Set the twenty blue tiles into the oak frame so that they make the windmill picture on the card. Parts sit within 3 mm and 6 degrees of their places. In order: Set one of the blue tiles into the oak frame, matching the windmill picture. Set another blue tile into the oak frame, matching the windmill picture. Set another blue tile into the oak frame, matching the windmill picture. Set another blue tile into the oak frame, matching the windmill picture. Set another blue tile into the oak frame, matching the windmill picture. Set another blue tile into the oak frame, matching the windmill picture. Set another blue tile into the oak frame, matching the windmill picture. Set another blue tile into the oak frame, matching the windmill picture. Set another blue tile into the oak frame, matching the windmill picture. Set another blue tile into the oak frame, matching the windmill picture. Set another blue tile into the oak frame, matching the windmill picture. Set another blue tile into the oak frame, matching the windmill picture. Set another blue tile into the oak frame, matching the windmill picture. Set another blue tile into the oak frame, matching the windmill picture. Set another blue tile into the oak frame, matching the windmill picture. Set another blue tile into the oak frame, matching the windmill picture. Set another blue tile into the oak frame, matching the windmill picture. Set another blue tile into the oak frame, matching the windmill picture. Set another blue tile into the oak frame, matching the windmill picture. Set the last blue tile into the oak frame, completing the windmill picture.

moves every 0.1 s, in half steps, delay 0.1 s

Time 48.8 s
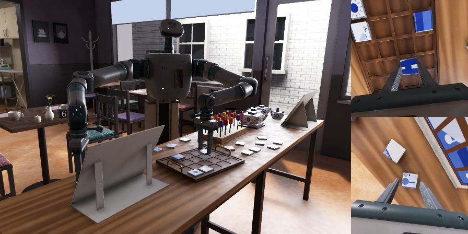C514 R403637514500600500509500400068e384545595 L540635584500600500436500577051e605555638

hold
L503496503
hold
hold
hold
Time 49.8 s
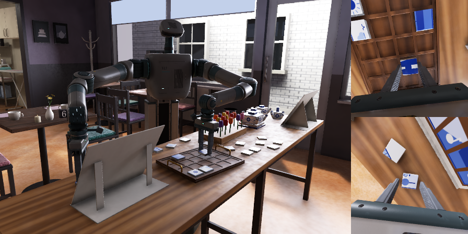C514 R403640514500600500509500400068e385547594 L541636584498600506436494577051e603556637

R500502503 L499510493487500496500
L499512499473500493500e514500508
L500510500475500494500e518498510
hold
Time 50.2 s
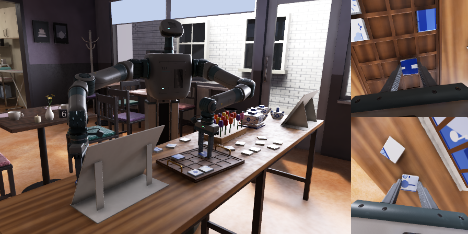C514 R403642514500600500509500400051e386548594 L540639583499600506436495576051e602557637

hold
hold
hold
hold
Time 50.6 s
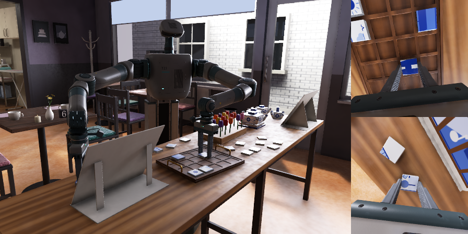C514 R403643514500600500509500400051e386549594 L540639583500600500436500577051e604556638

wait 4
R504496504
hold
hold
hold
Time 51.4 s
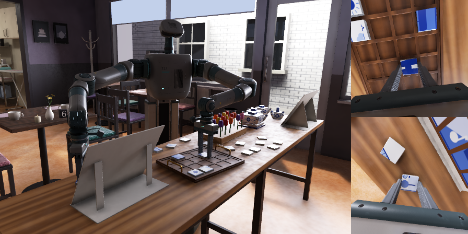C514 R403642514500600500509500400051e386549594 L540639583500600500436500577051e604556638

L500502500499500499517
hold
hold
hold
R501492504 L501496504
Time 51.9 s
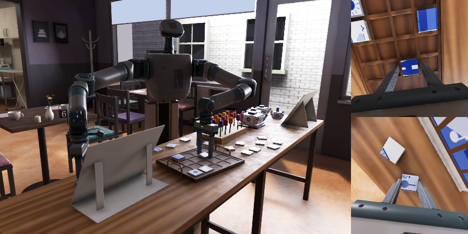C514 R403643514500600500509500400051e386549594 L540640583500600500436500577068e603556638

R501474504 L501476504
R506454506500502500500 L506454506
R535442521500514500500 L527442515500506500500
R571444539500528500500 L557448531500514500500
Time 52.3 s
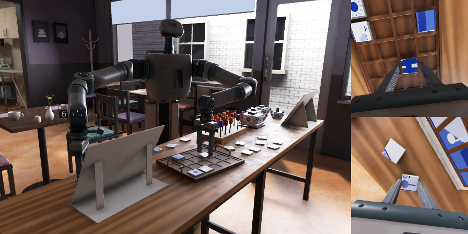C514 R403638514500600500509500400051e385547594 L540636583500600500436500577068e604555638

R608456562500546500500 L589462549501524501500
R630466573500560500500 L608472559501530501500e591476567
R643476580500568500500 L616482565500534500500e594476576
R645482581501572499500 L618488566500536500500
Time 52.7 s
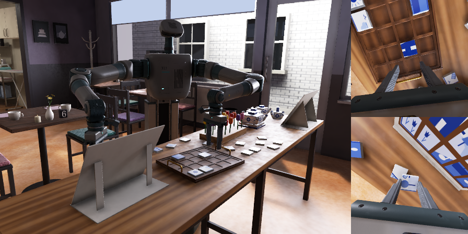C514 R421631523499600499482499402051e381542596 L555629591500600500447500585068e616550645

R646486583501572499500e532492481 L618492566500536500500
R645486581501572499500e544492476 L621492566500536500500
R647488581501572499500e554492471 L621494566501536499500
R646490583501572499500 L621496566501536499500
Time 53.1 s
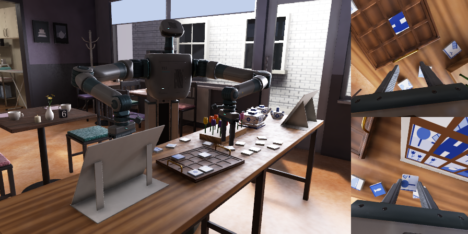C514 R445629537499600499443499418051e384539594 L575628601500600499466501594068e632547660

R646492583501572499500 L618498566503536500500e564488600
R645492581501572499500 L618498566501536501500e558486603
R645496581500572500500 L619500567500536500500e551484602
R645498581500572500500 L619504567500536500500e546488602
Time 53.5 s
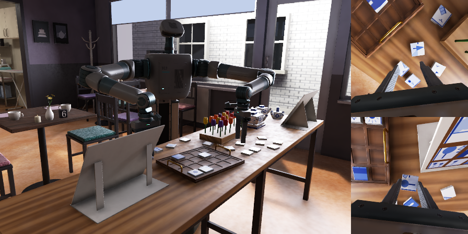C514 R470628550500600500414500448051e395538589 L595628612500600500487500599068e644544677

R645498581500570500500 L619502564500536500500
R645496581499570499500 L619504564501536499500
R645500581499572499500 L618504566501536499500
R645500581499572499500 L618506566500536497500
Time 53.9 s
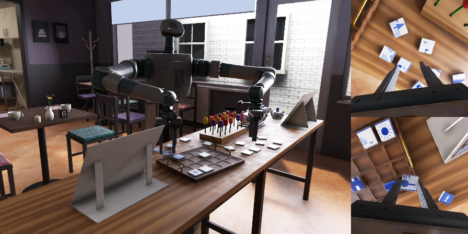C514 R495628563499600500401499487051e412539583 L616629623500600500509500600068e651542696

R643502580501572499500 L618506566499536499500
R643504580501572499500 L618508566499536499500
R643506580500572497500 L618510566500536500500e510490575
R643508580499572499500 L616512565501536499500
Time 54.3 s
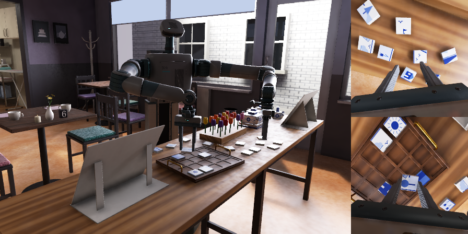C514 R520629577499600500404499529051e434543581 L636630633500600500529501596068e655541712

R640512580499570499500 L615516563500536500500
R635518577500568500500e643528529 L611520562499536499500
R612522563499560499500e615524529 L591526550499530499500
R582524548500546497500 L562528536500524497500
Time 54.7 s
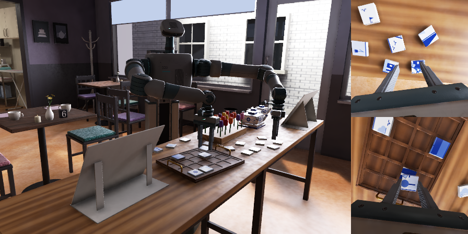C514 R544632590499600500424499565051e458547583 L656634644499600500549501587068e656540725

R543518525500528497500 L533518518
R517510511 L511508508
hold
L499498504500500500500
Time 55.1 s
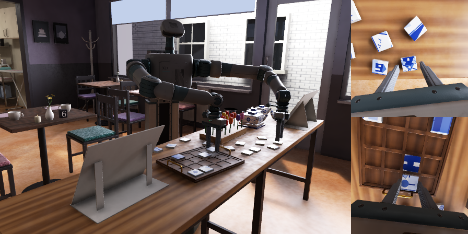C514 R552635594500600500436500576051e468550587 L662637647500600500556500583068e656541728

hold
hold
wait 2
L497496500
R493498499 L493496499
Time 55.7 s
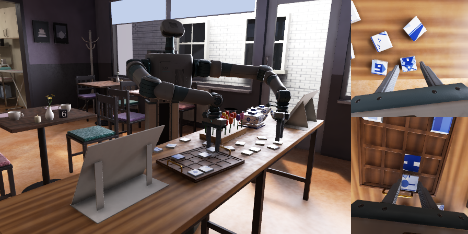C514 R552635594500600500435500576051e469550587 L662637647500600500556500583068e656541728

hold
hold
hold
R497498503499502501500
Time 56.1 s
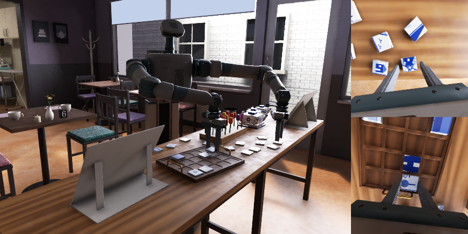C514 R552635594500600500435500576051e468550586 L662637647500600500556500583068e656541728

hold
hold
R500502503 L497518500500498500500
R501506504501500501500 L496536499500496500500
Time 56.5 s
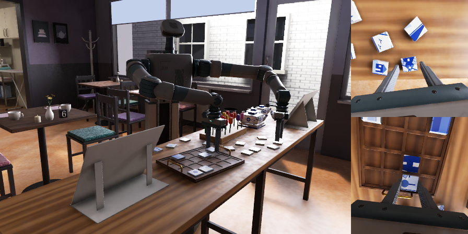C514 R552635594499600500436500577051e468550587 L662637647500600500556500583068e656541728

R503514503507500513500 L496536501
R504518501511500523500 L497520500500498500474
R510516501
R513510501503500508500
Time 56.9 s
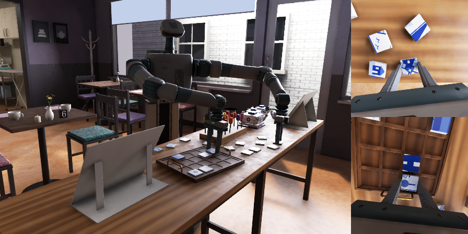C514 R552637594491600504437491577052e473551588 L661642647500600500554500584051e656543726

R508514503494498489500
R501514501491500477500
R500514503491500477500
R500510503
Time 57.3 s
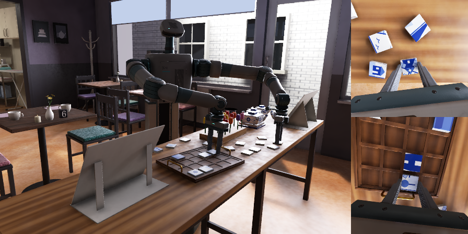C514 R553639594497600500436498577051e474552589 L661642647500600500554500584051e656543726

hold
hold
hold
R499496501
R497486500
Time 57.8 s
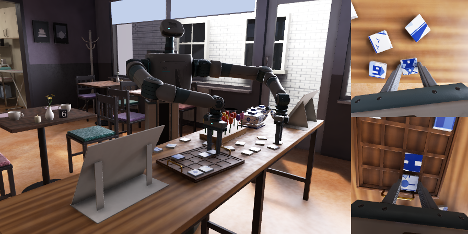C514 R553639594499600500436499577051e471552588 L661642647500600500554500584051e656543726

R493482501
R492480503500500500500
R490494501504500513500
R496508501511500523500
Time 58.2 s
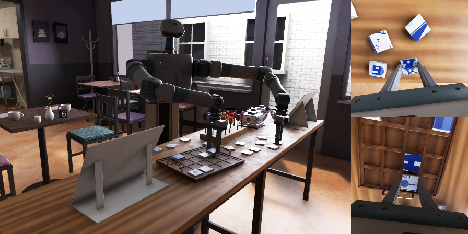C514 R553637594499600500436499577051e470551587 L661642647500600500554500584051e656543726

R506512503510500521500
R513510501503500508500
R508514503496500490500
R501516501491500477500
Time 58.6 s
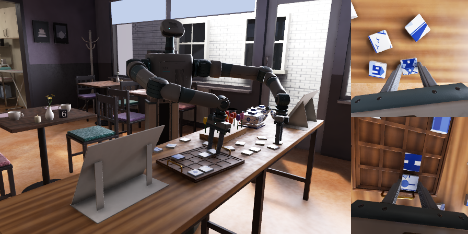C514 R553638594489599504437490577051e478552590 L661642647500600500554500584051e656543726

R500514503491500477500
hold
hold
hold
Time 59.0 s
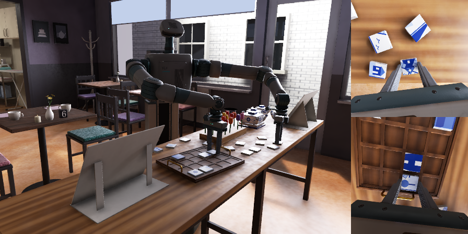C514 R553639594499600500436499577051e471552588 L661642647500600500554500584051e656543726

hold
R499498501
R497486500
R493482501
R490480501500500500500
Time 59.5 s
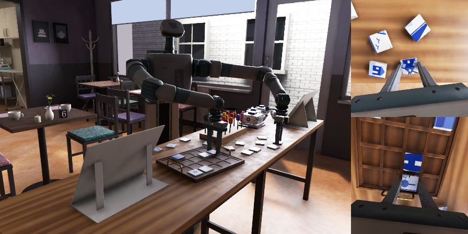C514 R553639594499600500436499577051e471552588 L661642647500600500554500584051e656543726

R490494501506500511500
R496508501511500523500
R507512501510500521500
R513510501503500511500
